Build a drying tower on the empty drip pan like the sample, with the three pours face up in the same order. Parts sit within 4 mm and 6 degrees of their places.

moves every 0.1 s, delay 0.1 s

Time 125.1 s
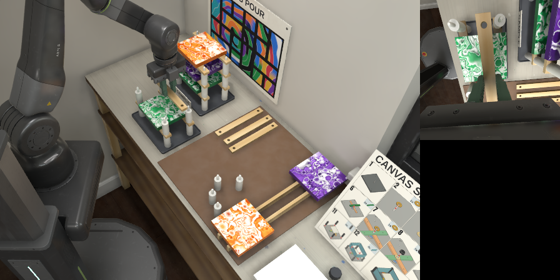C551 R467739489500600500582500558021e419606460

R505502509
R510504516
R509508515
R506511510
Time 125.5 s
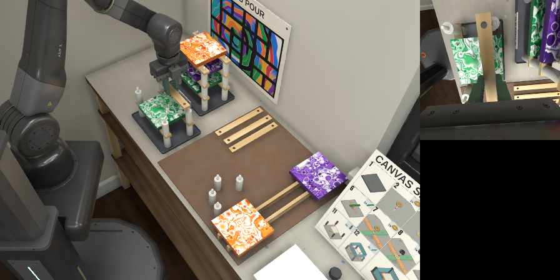C551 R470740494500600500582500558021e422609464

R502513504
R500514501
R499514499
R499511499
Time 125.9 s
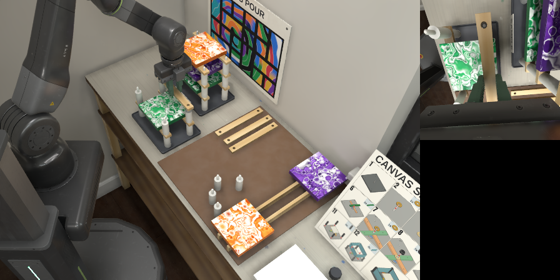C551 R471747496500600500582500557021e425613468

R499506499
hold
hold
R499500499500500500510
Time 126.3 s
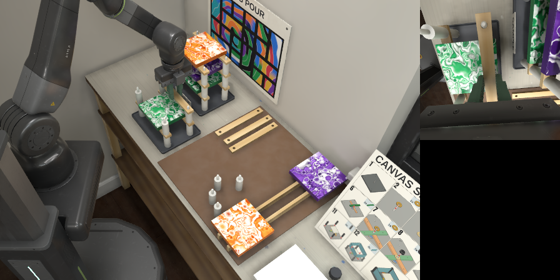C551 R471749496500600500582500558021e426613469

hold
hold
hold
hold
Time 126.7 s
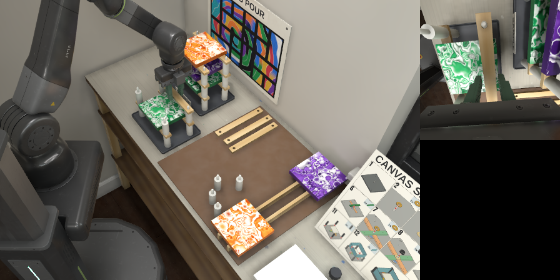C551 R471749496500600500582500557031e426614469

hold
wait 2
R500485499
R503472499500502500500
R509471495500507500500
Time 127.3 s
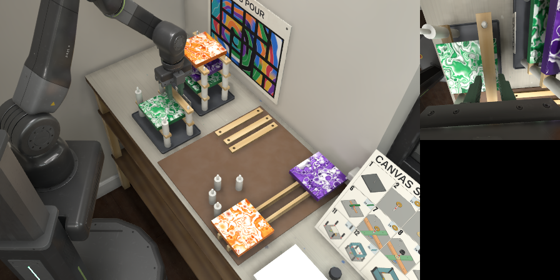C551 R471745496500600500582500557031e424611466

R517478492500513500500
R522482491500516500500
R524485490500518500500
R524491490500518499500
